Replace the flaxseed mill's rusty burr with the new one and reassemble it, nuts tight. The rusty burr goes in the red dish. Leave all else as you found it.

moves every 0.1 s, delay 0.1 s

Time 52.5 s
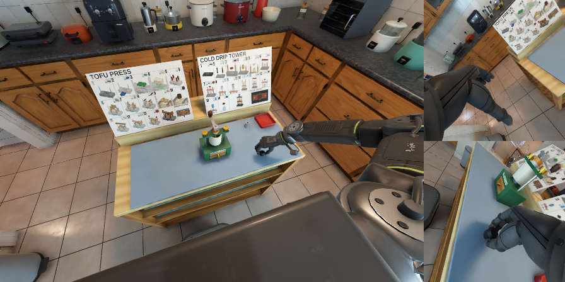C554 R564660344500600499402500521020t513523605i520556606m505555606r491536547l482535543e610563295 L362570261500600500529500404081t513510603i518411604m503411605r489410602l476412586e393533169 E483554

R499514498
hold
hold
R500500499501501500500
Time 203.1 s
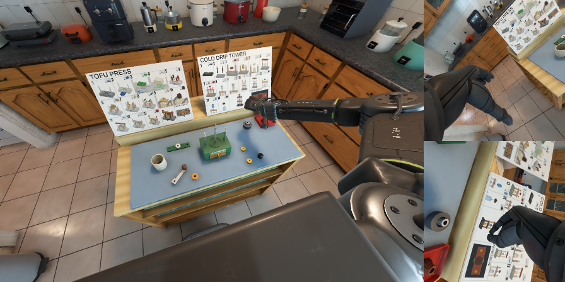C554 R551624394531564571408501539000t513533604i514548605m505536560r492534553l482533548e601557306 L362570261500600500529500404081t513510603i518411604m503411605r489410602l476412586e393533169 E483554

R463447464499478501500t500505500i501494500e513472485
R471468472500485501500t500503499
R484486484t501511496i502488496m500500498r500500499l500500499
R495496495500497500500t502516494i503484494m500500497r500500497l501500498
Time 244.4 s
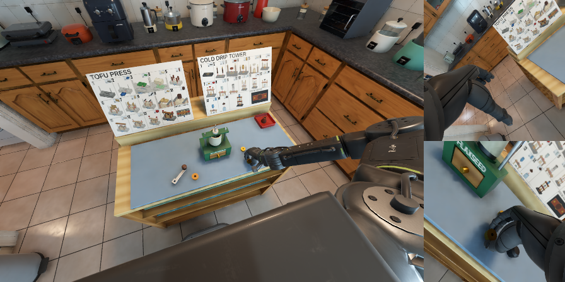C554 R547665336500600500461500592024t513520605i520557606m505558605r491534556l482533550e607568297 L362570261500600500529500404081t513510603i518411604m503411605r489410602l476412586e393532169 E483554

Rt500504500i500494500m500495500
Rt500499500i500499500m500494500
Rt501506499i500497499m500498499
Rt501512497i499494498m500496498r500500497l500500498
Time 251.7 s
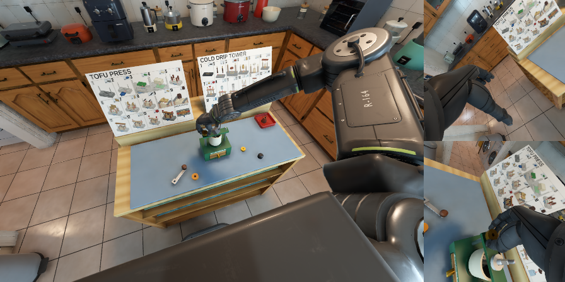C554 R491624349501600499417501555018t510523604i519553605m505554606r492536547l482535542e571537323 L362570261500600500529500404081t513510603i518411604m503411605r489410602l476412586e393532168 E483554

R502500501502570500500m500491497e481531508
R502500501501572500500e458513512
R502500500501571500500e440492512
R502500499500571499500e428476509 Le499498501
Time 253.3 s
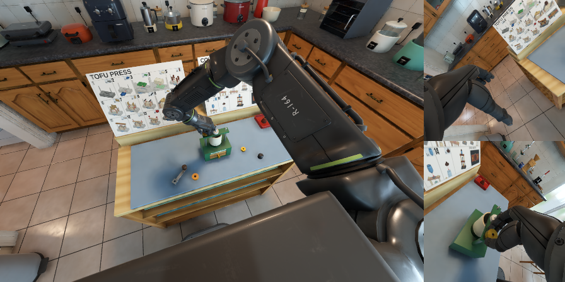C554 R492625350500600501598500519017t514524604i520552606m505555605r492536547l482535542e521533321 L363570261500600500529500404081t513510603i518411604m503411605r489410602l476412586e394532168 E483554

R499499496499490500500t500499500i500501500m500500499
R499498497499481500500t500499500m500501500
R500496497499464500500t500498500i500501500m500501500
R501495498499448500500t499497500i500501500m500501500e522482502
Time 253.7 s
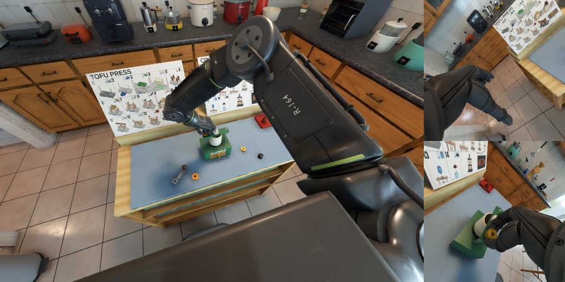C554 R491624350500600501595500532021t514523604i520555606m505557606r492536547l482535542e521532321 L363570261500600500529500404081t513510603i518411604m503411605r489410602l476412586e394532168 E483554

R501496498499437500500t499495500i499503500m500504500e541490509
R501497498499432500500i499505499m500504499r500499501l500499501e557503515
R501498499499431500500t499498500r500498505l500499503e565510515
R501499499500431501500i500502499m500501499r500499504l501498506e573519512
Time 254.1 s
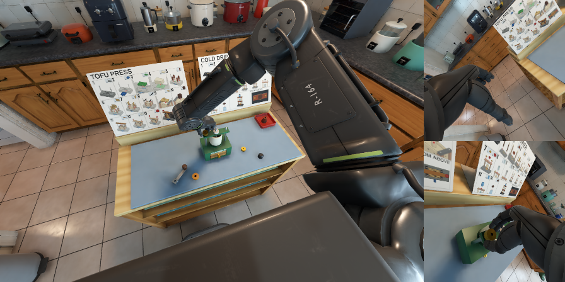C554 R492623350501600499551500586029t513518604i520559606m505561605r492535547l481535543e533528323 L363570261500600500529500404081t513510603i518411604m503411605r489410602l476412586e394532169 E483554

R501500499500431501500r500499503e581531508
R501500498500431501500m500499500r500499505l500500502e585540502
R502499500501431501500l500500501e580536494
R504499501501432501500l500500501e562527490
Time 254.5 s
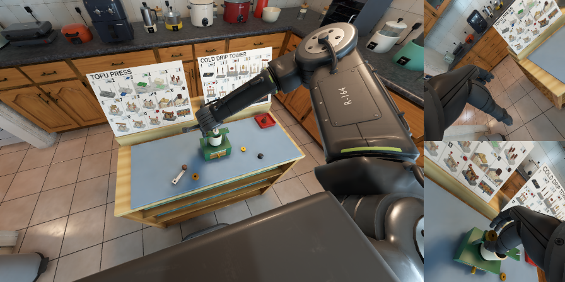C554 R491624349501600498474502596030t513518604i520560605m505561605r492534553l482534548e558537326 L363570261500600500529500404081t513510603i518411604m503411605r489410602l476412586e394532169 E483554

R504499501501438502500l500499502e544513489
R503499500500444502500l500500501e517495494
R502500500499450502500l500500501e495478498
R501498502500458502500e492483500
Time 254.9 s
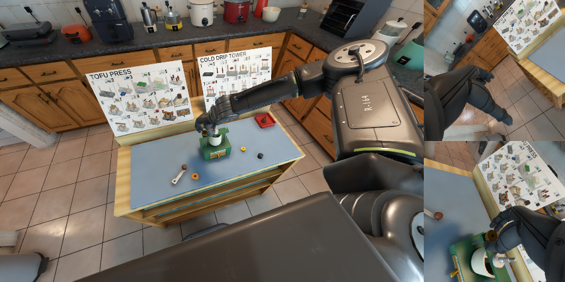C554 R491623349502600499417502555029t513518604i520560605m505560605r492533555l482533549e573542323 L362570261500600500529500404081t513510603i518411604m503411605r489410602l476412586e393532169 E483554

R500497504501464502500
R500498503501467502500e513536500
R502499501500466501500
R503500500500456501500
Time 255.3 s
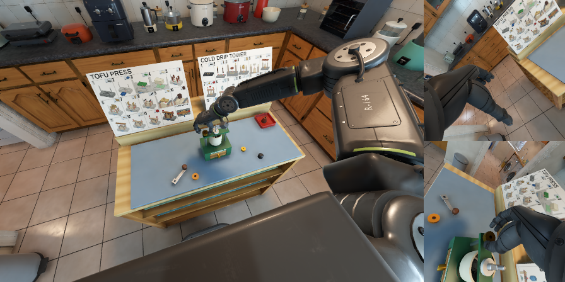C554 R491623350501600500401501515030t513518604i520560605m505560605r492533555l482533550e574541323 L363570261500600500529500404081t513510603i518411604m503411605r489410602l476412586e394532169 E483554

R503500500500445500500
R501500499499435501500
R499500499499432501500e454524510
R499501498499436501500
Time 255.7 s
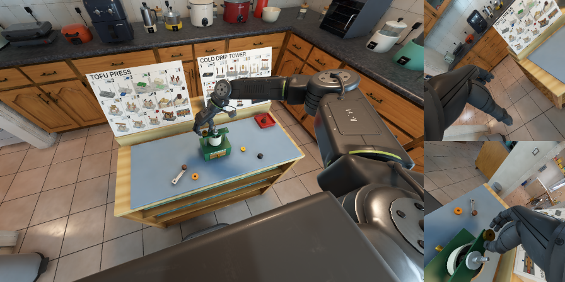C554 R491623350501600500411501454030t513518604i520560605m505560605r492533555l482533550e571556324 L362570261500600500529500404081t513510603i518411604m503411605r489410602l476412586e393532169 E483554

R499503498500443501500e445500509
R500504498500451500500e443482507
R501502500501466499500e454478505
hold
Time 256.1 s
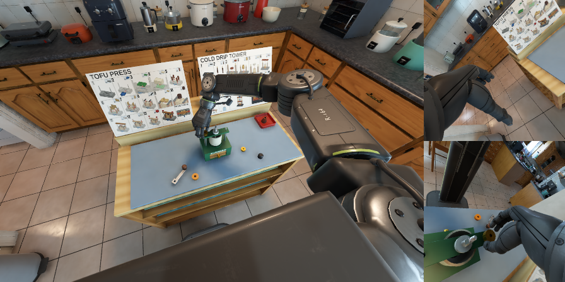C554 R491624349499600499457498410031t513517604i520560605m505560605r492533555l482533550e555558327 L363570261500600500529500404081t513510603i518411604m503411605r489410602l476412586e394532168 E483554

R502499501
hold
hold
hold
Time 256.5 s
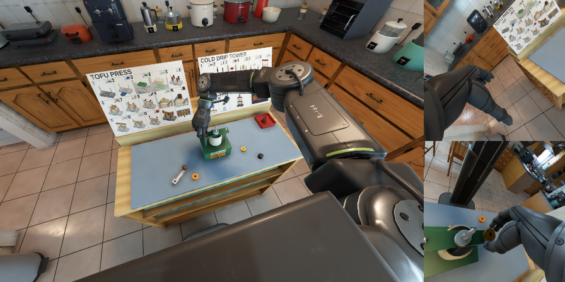C554 R491624350500600500466500406030t513518604i520560605m505560605r492533555l482533550e548554328 L363570261500600500529500404081t513510603i518411604m503411605r489410602l476412586e394532168 E483554

R501500499500500500500
Rt500503500i500498500m500498500
R502500499t500505500i500496500m500496500
R503499500500501500500m500496500
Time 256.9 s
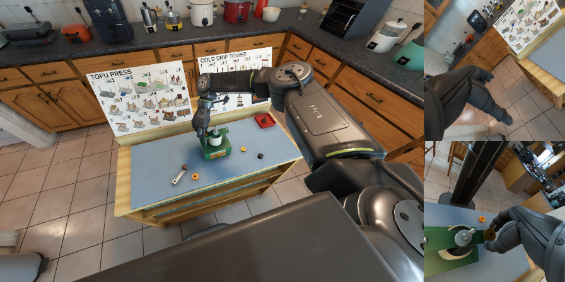C554 R491625350500600500466500406028t513519604i520559605m505559605r492533555l482533550e548554328 L363570261500600500529500404081t513510603i518411604m503411605r489410602l476412586e394532168 E483554

Rt500499500i500496500m501496500
R503499499500502500500i500496500m501496500
R502500499500502500500i500496500m500496500
R502500499500503500500i500496500m500495500
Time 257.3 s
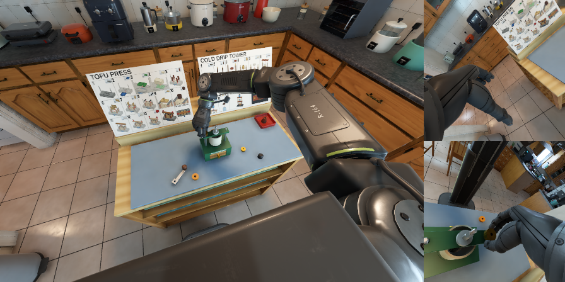C554 R492625350500600500464500407023t513519604i520555605m506554605r492533555l482533550e549554328 L363570261500600500529500404081t513510603i518411604m503411605r489410602l476412586e394532168 E483554

R502500500500507500500t500501500i500501500m500499500
R502500500500515500500t500507499i500498499m500498499e512497500
R502500500501533500500t501513498i499496499m500496498r500500498l501500498
R502500500501550500500t501515496i499493498m499493497
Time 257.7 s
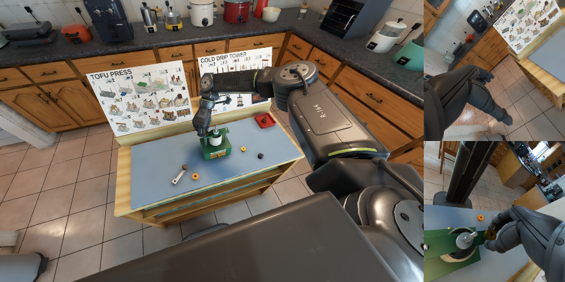C554 R492625350500600500454500411020t512521604i520554605m506553605r492533555l482533550e551554328 L363570261500600500529500404081t513510603i518411604m503411605r489410602l476412586e394532169 E483554

R502499499500563501500t502514496r500500497
R502499499500568501500t503514496i499492498m499491497l500500498
R502499499500568501500r500500498e542480489
R501499499500566501500i499491498r500500498l500500498
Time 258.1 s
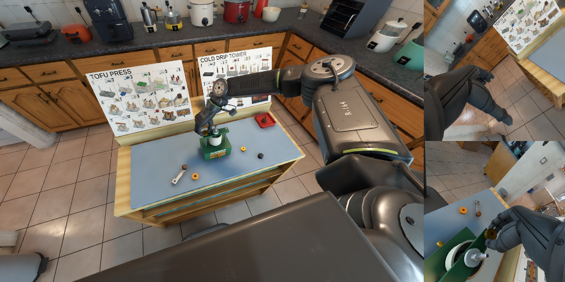C554 R492624350502600500408502461018t512523604i520554605m505553605r492533552l482533547e566550326 L363570261500600500529500404081t513510603i518411604m503411605r489410602l476412586e394532169 E483554

R501499498500553502500r500500498l500500498e503461495
R501499498500538503500
R502499498500526502500m500493497r500500498l500501498e478460498
R502499498500520500500e478467498
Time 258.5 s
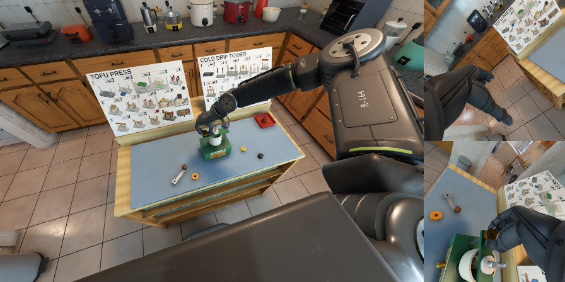C554 R492625350500600500402500519018t512522604i520553605m505552605r492533550l482533545e570538324 L363570261500600500529500404081t513510603i518411604m503411605r489410602l476412586e394532169 E483554

R502500497500518500500
R501500497500518500500r499501499l500501499e505504500
R501500497500519500500
R501500497500526500500
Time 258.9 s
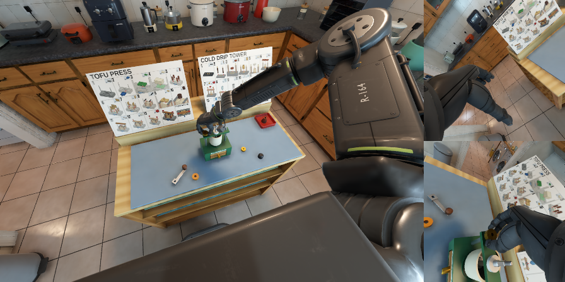C554 R492625350500600499408500539018t511522604i520553605m505553605r492534549l482535543e567531323 L363570261500600500529500404081t513510603i518411604m503411605r489410602l476412586e394532168 E483554

R501500498500542499500
R501499499501557500500t505514496m500491496r500501499
R502499500501567500500e487533507
R502499500502570500500
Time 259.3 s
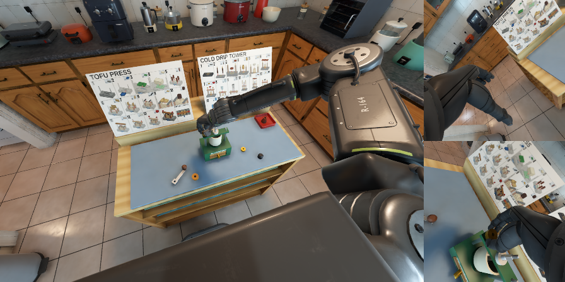C554 R492625349501600498437502578017t512523604i521552605m505554605r491534548l482535543e573543323 L363570261500600500529500404081t513510603i518411604m503411605r489410602l476412586e394532168 E483554

R501500499501571500500e447502512
R501500498501571500500e433486510
R501499499501570499500e423471505
R501499498501570498500e418465497
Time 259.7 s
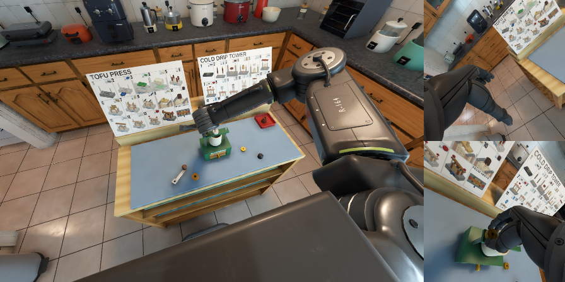C554 R492625350498600498513502599017t513523604i521553605m505554605r491535547l482535543e560546327 L363570261500600500529500404081t513510603i518411604m503411605r489410602l476412586e394532168 E483554

R501499498501570498500e419467490
R501499498501571498500t501513497i498492497r500501499e424476485
R501499498500571498500e433485482
R501499498500560499500e447492483
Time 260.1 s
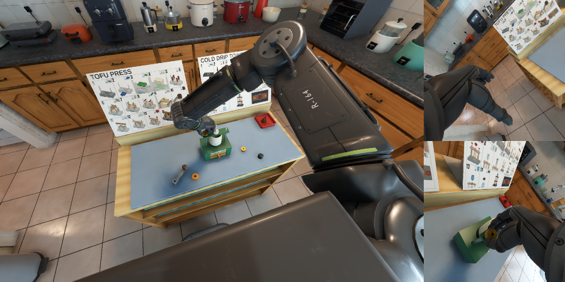C554 R492625350499600500581501559018t514523604i520553605m505553605r492535547l482535543e535536325 L363570261500600500529500404081t513510603i518411604m503411605r489410602l476412586e394532169 E483554

R500499498500539500500
hold
hold
R500499498
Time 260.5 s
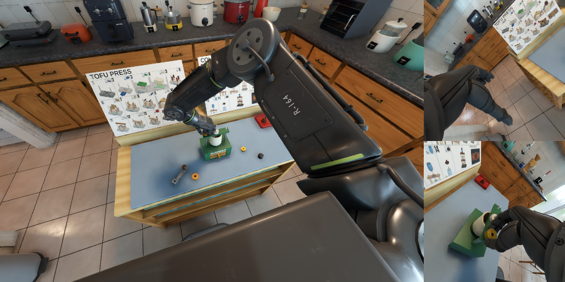C554 R492625350499600500598501519018t514523604i520553605m505553605r492536547l482535543e522533321 L363570261500600500529500404081t513510603i518411604m503411605r489410602l476412586e394532168 E483554

hold
Rt500511497i498494498m500493498
R499499498500499500500t500504499i499497499m500497499
R499499498500497500500t500499500i500501500m500500499
R499498498500491500500t500498500m500501500
R499497498500482500500t500498500i500501500m500501500
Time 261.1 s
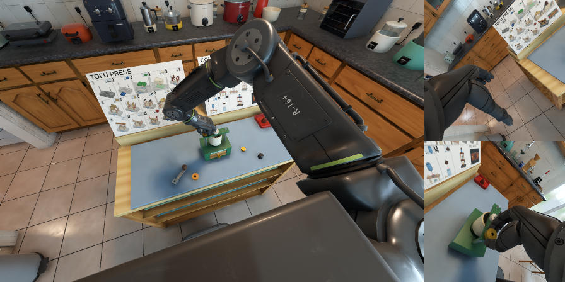C554 R492625350500600500598500519020t514522604i520554605m505555605r492536547l482535543e522533321 L363570261500600500529500404081t513510603i518411604m503411605r489410602l476412586e394532168 E483554

R500496499500465500500t500497500i500501500m500501500
R501495499500449500500t500496500i500503499m500503499e519481501
R501496499500437500500t500497500m500503499e538488508
R501497498500432500500e555501514
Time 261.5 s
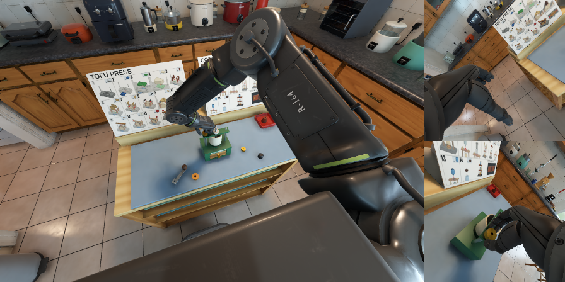C554 R492624350500600500587500550025t514519604i520557605m505558605r492536547l482535543e524529321 L363570261500600500529500404081t513510603i518411604m503411605r489410602l476412586e394532169 E483554

R501498499500431500500i500501500e564509515
R501499499500431501500i500502500m500501500r500498502l500500502e575520513
R501499499500431501500t499500500r500499505l500499503e581529508
R501500498500431501500r500499504l501498505e585538502
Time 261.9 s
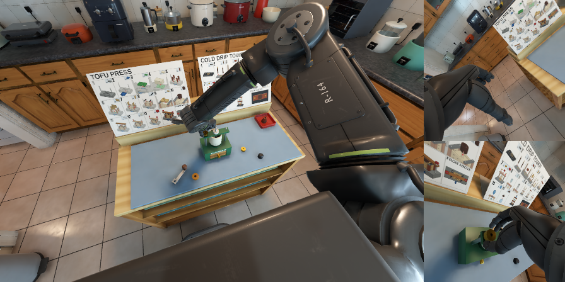C554 R492623350501600499525501597029t514518604i520559605m505560605r492535547l482535543e543530325 L363570261500600500529500404081t513510603i518411604m503411605r489410602l476412586e394532169 E483554

R502499500501431501500e578536495
R503500501501431501500r500501503l500500502e565528490
R503500501501437502500l500500501e544517490
R503500500500443502500r500500503l500500501
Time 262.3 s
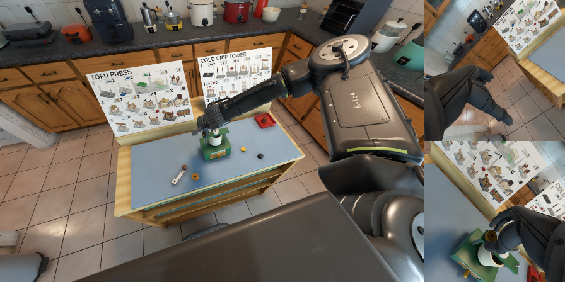C554 R491624349502600499448502586030t513518604i520560605m505560605r492534552l482533548e568541325 L363570261500600500529500404081t513510603i518411604m503411605r489410602l476412586e394532169 E483554

R502499500499450502500l500500501e498477497
R501498502500457502500l500500501e490480500
R500497504501464502500r500499501
R500498503501467502500e512533500
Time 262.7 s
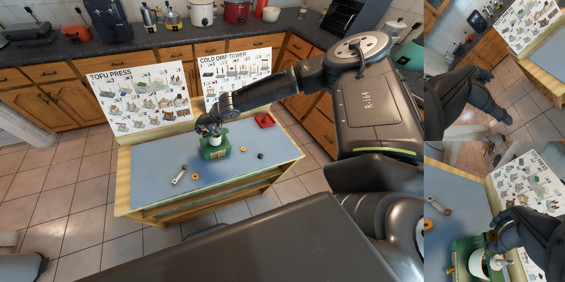C554 R491624349502600499408502539030t513518604i520560605m505560605r492534555l482533549e572538323 L362570261500600500529500404081t513510603i518411604m503411605r489410602l476412586e393532169 E483554

R501499501500467501500
R503500500500459501500l500500501
R503499500500447501500
R501500499499437501500
